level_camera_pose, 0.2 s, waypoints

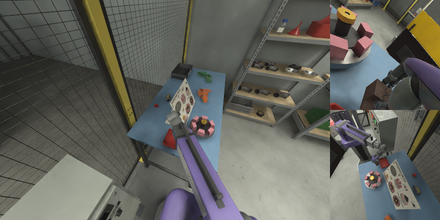R 161 738 430, 0 100 0, 92 0 -39, 24, tips 15 25 122, 23 63 123, 5 63 123, -8 28 67, -16 31 58. Base. Camera 837, 0 72 70, 100 0 0
R540684357500600500592500461024t500500500i500500500m500500500r500500500l500500500 B500500500

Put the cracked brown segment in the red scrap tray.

R529682363500600500595500470009t503530488i499484496m500486494r500500497l500500499
